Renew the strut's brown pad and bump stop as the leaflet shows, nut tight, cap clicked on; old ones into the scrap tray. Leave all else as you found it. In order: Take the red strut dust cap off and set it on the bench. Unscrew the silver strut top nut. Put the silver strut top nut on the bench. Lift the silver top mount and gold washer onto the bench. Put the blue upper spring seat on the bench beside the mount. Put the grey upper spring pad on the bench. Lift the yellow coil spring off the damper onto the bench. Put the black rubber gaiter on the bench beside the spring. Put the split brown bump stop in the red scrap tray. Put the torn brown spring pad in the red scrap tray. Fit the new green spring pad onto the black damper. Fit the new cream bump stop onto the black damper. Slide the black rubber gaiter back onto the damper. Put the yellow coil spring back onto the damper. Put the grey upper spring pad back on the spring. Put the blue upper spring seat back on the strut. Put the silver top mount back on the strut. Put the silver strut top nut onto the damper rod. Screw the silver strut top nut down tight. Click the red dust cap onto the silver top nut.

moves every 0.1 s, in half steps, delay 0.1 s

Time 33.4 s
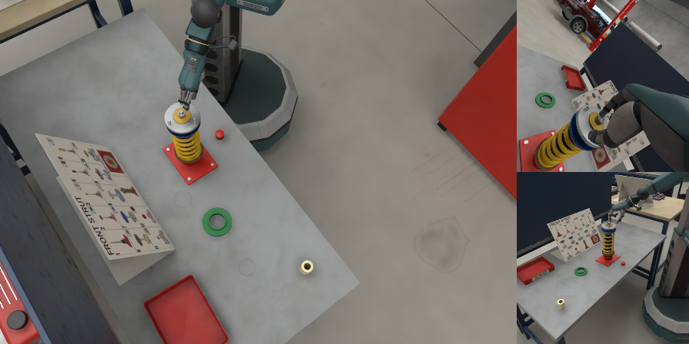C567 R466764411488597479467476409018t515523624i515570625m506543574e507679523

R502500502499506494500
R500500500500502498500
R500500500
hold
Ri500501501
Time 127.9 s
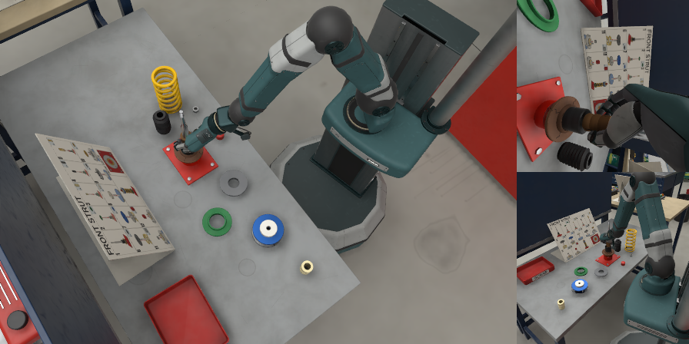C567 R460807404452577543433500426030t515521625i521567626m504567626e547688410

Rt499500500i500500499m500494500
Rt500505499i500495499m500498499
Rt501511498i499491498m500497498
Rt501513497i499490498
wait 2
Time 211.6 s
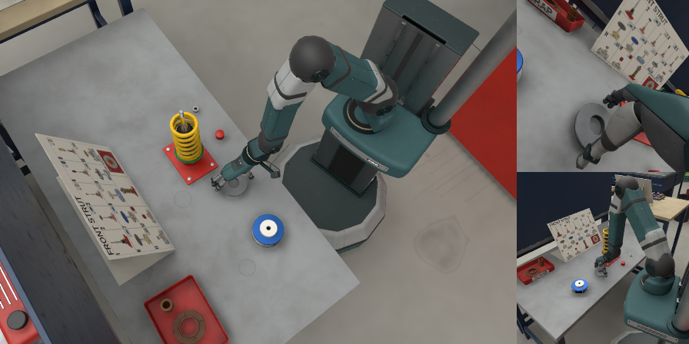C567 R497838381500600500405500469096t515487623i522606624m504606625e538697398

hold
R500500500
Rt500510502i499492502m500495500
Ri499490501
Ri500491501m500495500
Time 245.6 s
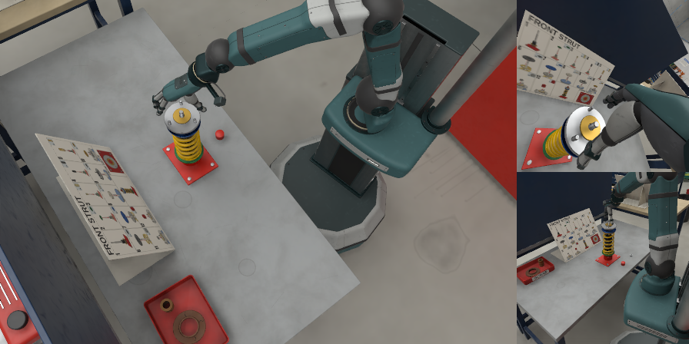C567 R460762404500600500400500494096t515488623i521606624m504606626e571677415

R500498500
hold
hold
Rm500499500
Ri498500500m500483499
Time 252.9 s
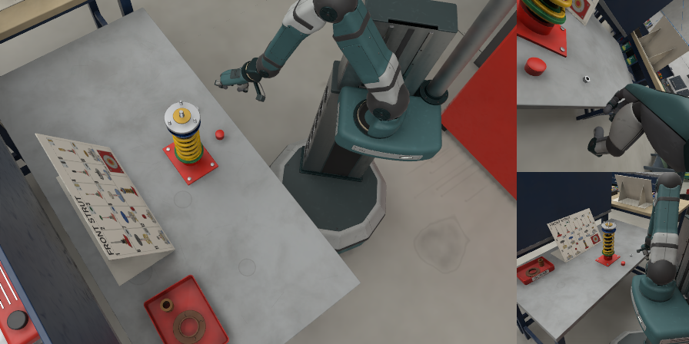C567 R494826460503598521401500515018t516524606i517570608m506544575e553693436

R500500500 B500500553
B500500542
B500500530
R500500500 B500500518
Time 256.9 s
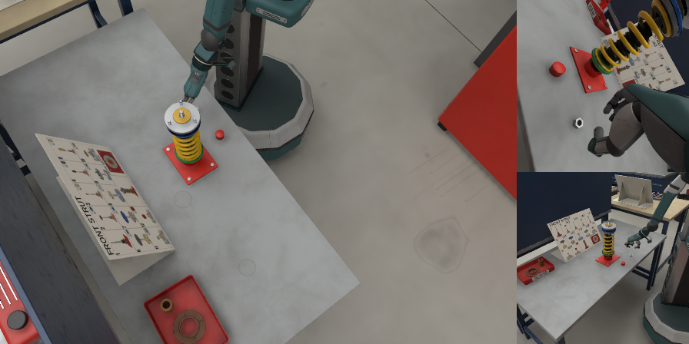C567 R460826452481598509456500410018t516524606i517570608m506544575e502693500

hold
hold
R499514504 B500500500
R497526507500502500500
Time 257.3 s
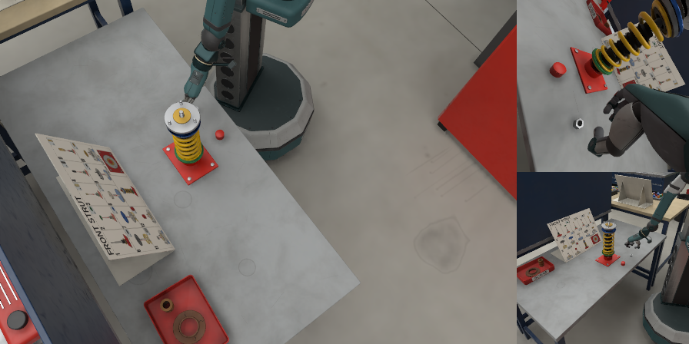C567 R461826452481598509456500410018t516524606i517570608m506544575e503693500

R498534509
R498530509500502500500
R499520506
hold
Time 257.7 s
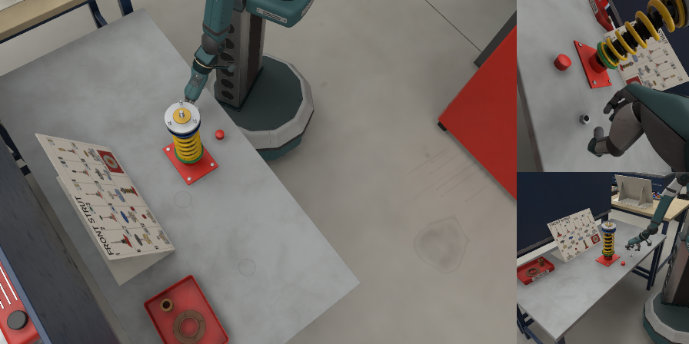C567 R460832453481598509455500411018t516524606i517570608m506544575e499697497

hold
hold
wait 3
R501512494500498500500
R504524487
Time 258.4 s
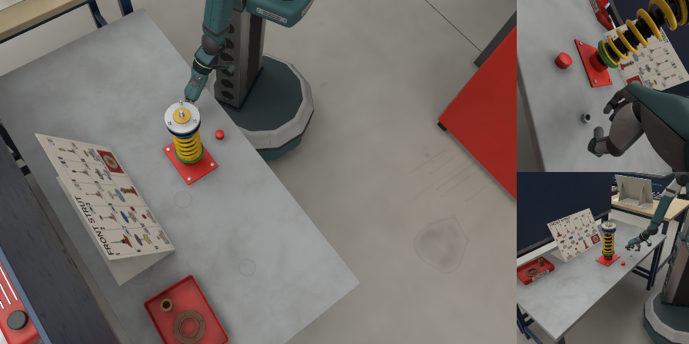C567 R460833453481598509455500411018t516524606i517570608m506544575e499697497

R506536487500498500500
R504540491500498500500
R503538495
R502528498
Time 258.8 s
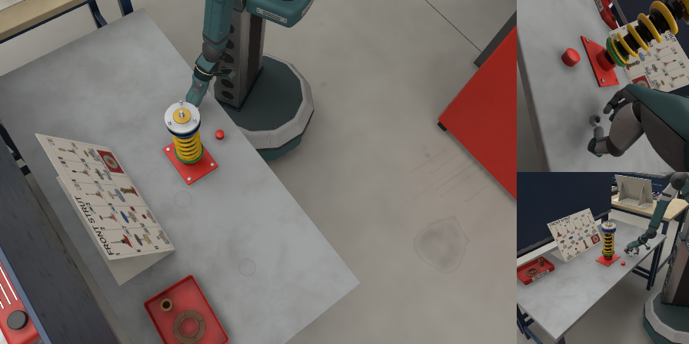C567 R461841451482598509456500410018t516524606i517570608m506544575e496702492

R502516500
hold
hold
Rt501505500i501495500
hold
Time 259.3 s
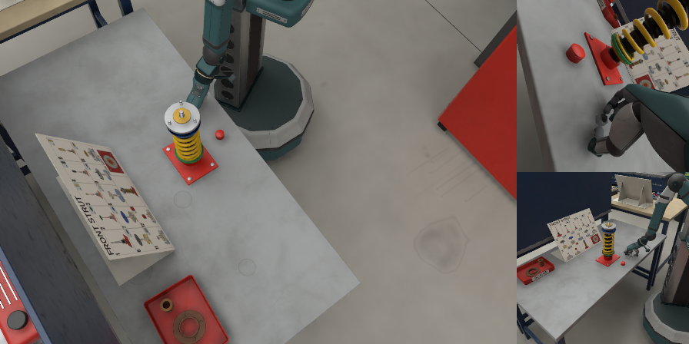C567 R461844451481598509456500410018t516524606i517570608m506544575e494706490

Ri501495500
Ri500495500
Rt500501500i500495500
Rt500502500i500495500
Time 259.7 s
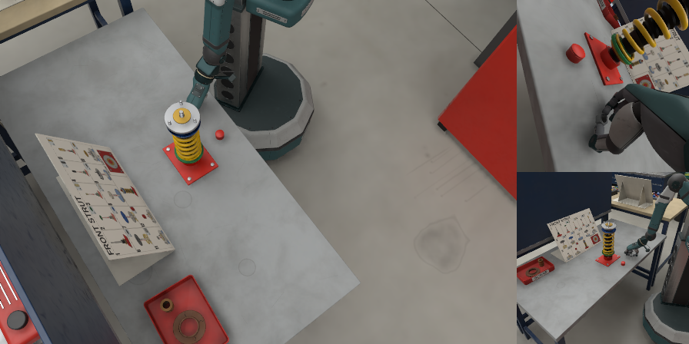C567 R461844451481598509456500410010t517528606i518564608m506544575e494706490

Rt500503500i501495500
Rt500501500i500499500
Rt500502499i500497498m500500499
Rt501505497i501495496m500500497
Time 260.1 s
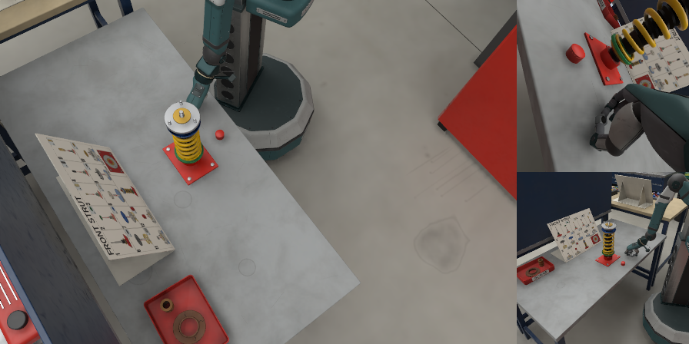C567 R461844451481598509456500410008t517530607i518561609m506544575e494706490

Rt501507497i502492496
Rm500500497
Rt500507497i501491496m500500497
Ri501491496m500500497
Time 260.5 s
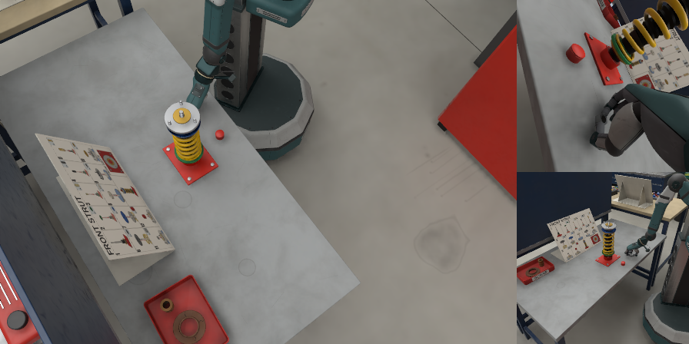C567 R461844451481598509456500410006t518531606i519561608m506544571e494706490

Rm500500497
R500498500
R500486500m500500497
R500468498
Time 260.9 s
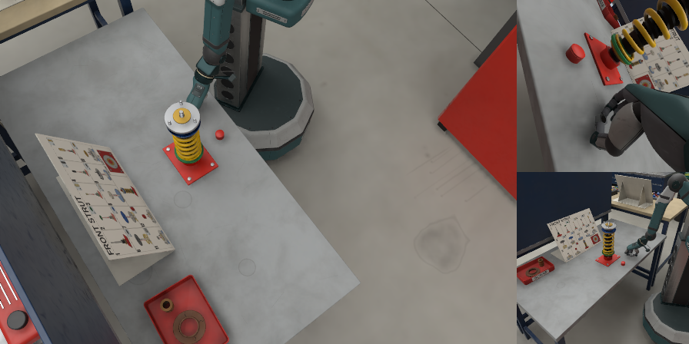C567 R461843451482598509456500410006t518531606i518561608m506544568e494706490

R500438498m500500497
R500412498
R500396498m500501498
R499392496500498500500
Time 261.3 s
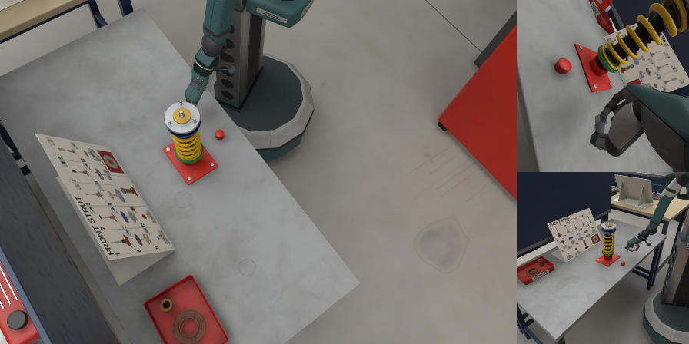C567 R461829451481598509456500410006t518531606i518561608m506544565e500697496

R500392492
R500392488
R499392484500498500500
R498392478502496500500
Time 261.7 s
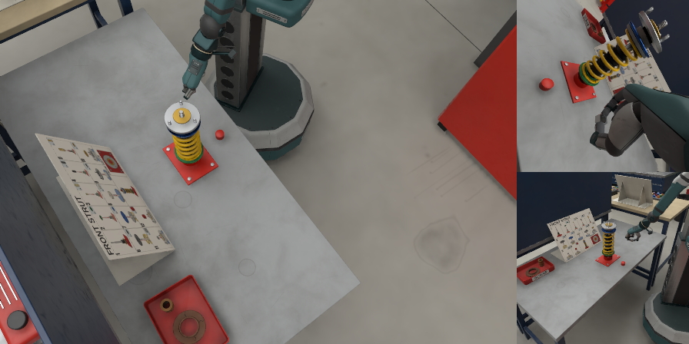C567 R461807449481598508457500410006t518531606i518561608m506545564e512684509

R497394472502496500500
R498396466500496500500
R498402458500496500500
R498406447500494500500
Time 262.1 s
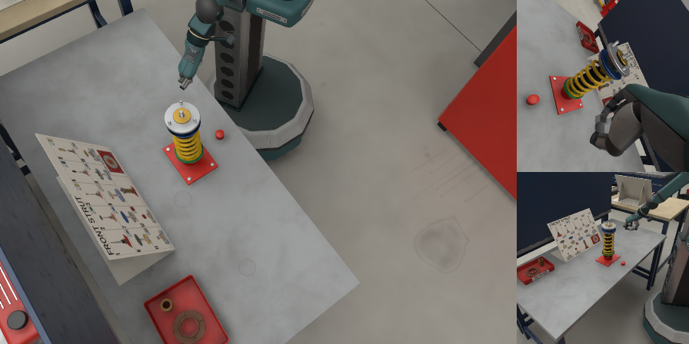C567 R461785443481598508460500408006t518531606i518561608m506545564e521678519

R496414436500492500500
R496424423500490500500
R495442411500490500500
R495458401500490500500
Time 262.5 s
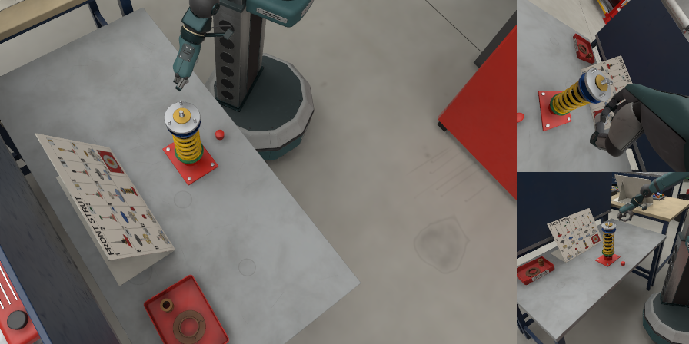C567 R459768429480598507466500406006t518531606i518561608m506545564e523677519

R497478397500490500500
R497494401500490500500
R498504425
R501506451498496500500
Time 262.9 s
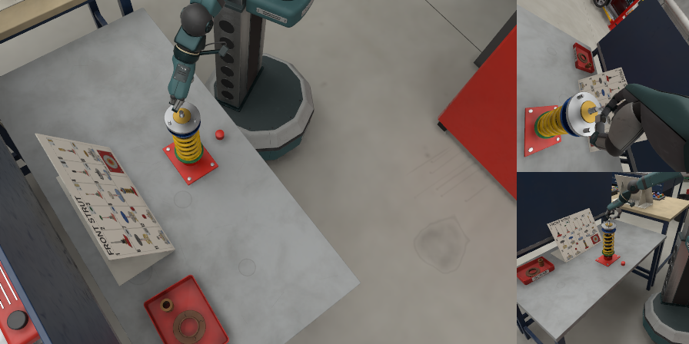C567 R458764409480598507472501404006t518531606i518561608m506545564e518683507

R502504477
R502502491
hold
hold
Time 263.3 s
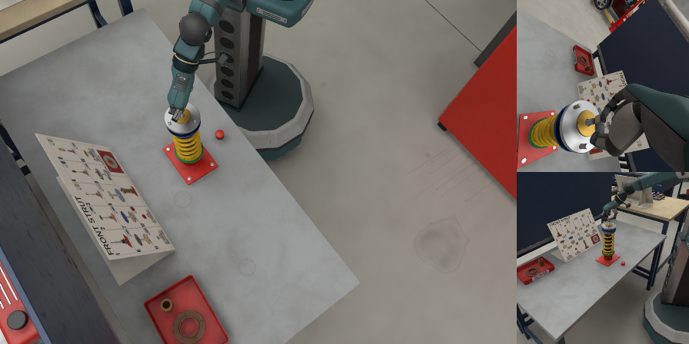C567 R458765404480598506473501404006t518531606i518561608m506545564e516686503

hold
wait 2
R502504502
R505510503
R505516503
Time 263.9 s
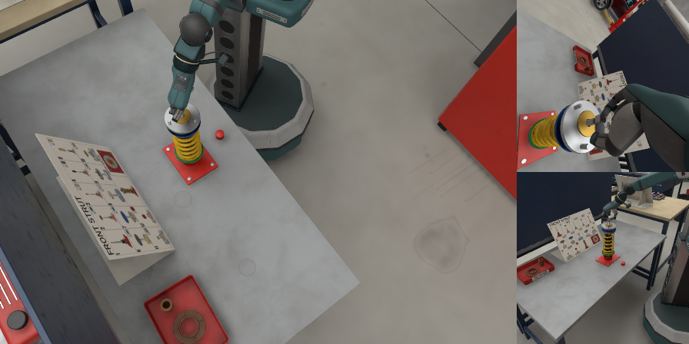C567 R459765405480598506473500404006t518531606i518561608m506545564e516685503

R502520502
R500518500
R500518500500500500500
R500518500
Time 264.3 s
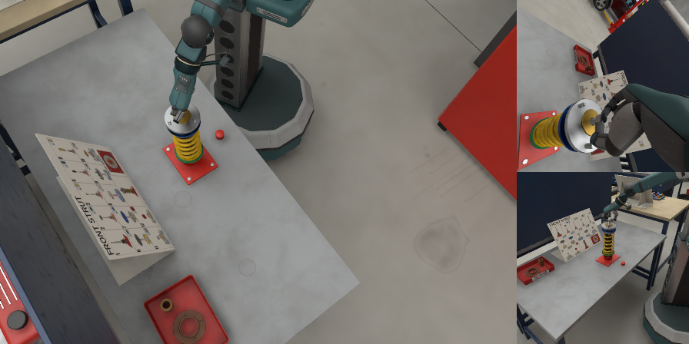C567 R459768405480598505473499404006t518531606i518561608m506545564e516686502

hold
hold
hold
R502504502
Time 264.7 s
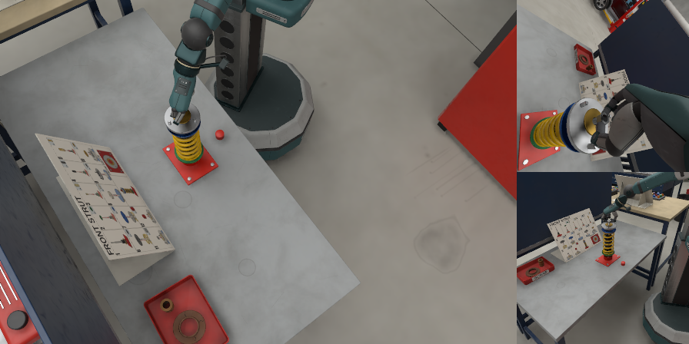C567 R459770405480598505473500404005t517532606i518561608m506545564e516686502

R500506500
R500506500
R500506498
hold
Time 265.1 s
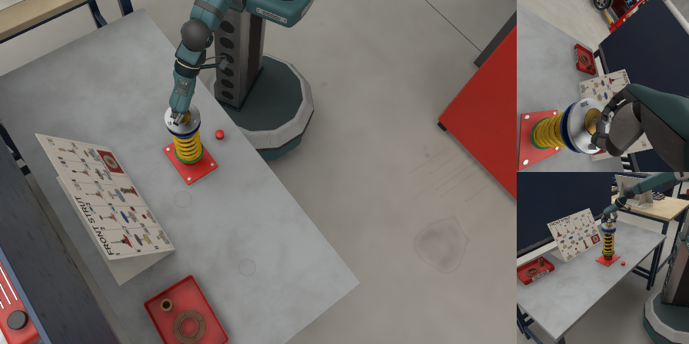C567 R459770405480598505473500404005t517532606i518561608m506545564e515686502

hold
hold
Rt500503499i501495498
Rt500500499i500499500
